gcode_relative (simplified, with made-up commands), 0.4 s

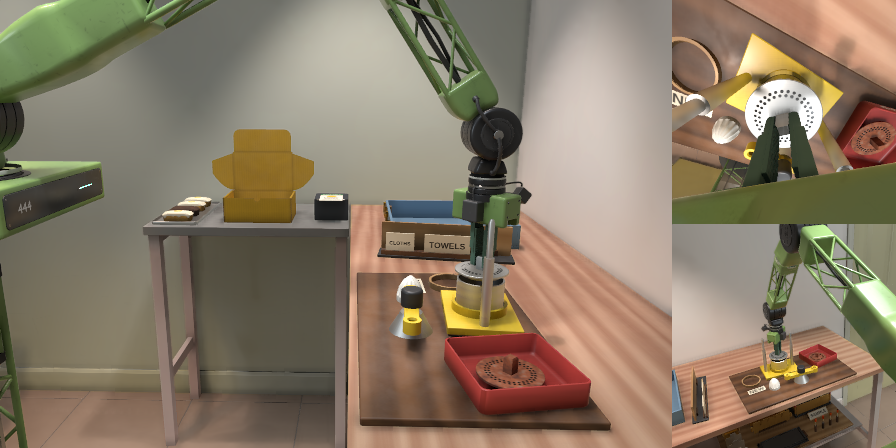R 964 13 930, 1 0 -100, 64 -77 0, 14. Base. Camera 734 -918 1237, -4 97 -24, 100 4 0

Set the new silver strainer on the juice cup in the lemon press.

G91 G1 X-0.9 Y-0.1 Z-15.4 A0.0 B0.5 C0.5 S0.0
